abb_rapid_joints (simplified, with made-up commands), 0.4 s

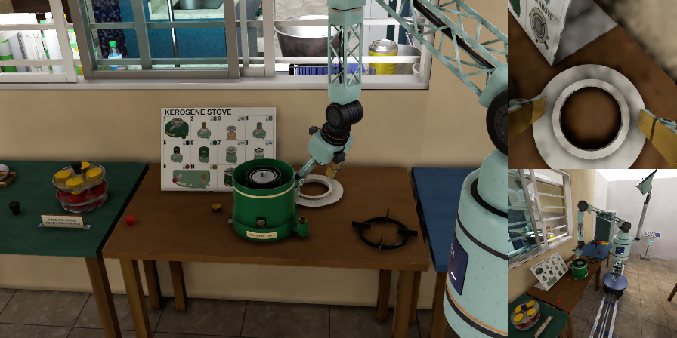R joints 57 64 118 -12 -26 -1, 477 -622 33, 29 -28 -92, -70 -72 0, 159. Torso joints 271. Base. Camera 439 1021 1041, 13 -86 -50, -99 -12 -5
MoveAbsJ [56.5,64.2,117.9,-11.6,-25.7,-0.7], v10, fine, tool0;
g_MoveTo 159.5;
Set_torso [271.4];
Set_base [0.0,0.0,0.0];

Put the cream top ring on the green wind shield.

MoveAbsJ [56.5,64.3,117.9,-11.6,-25.8,-0.7], v10, fine, tool0;
g_MoveTo 128.4;
Set_base [0.1,0.0,0.0];
